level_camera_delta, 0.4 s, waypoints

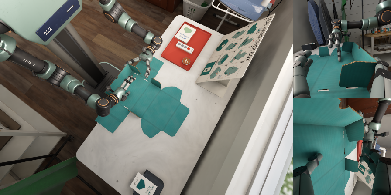R -132 788 300, 46 57 68, 31 -82 48, 102, tips 0 -59 146, 12 61 147, -12 61 147. L -99 768 393, -55 0 -83, -82 20 54, 126, tips 0 84 140, 12 -81 141, -12 -81 141. Base. Camera 853, -4 96 28, 100 4 0

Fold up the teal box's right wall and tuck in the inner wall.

R497507499500500501522t500478494i500501500m500501500 L545463471531496522500t500493504i500502501m500502501 B500500500
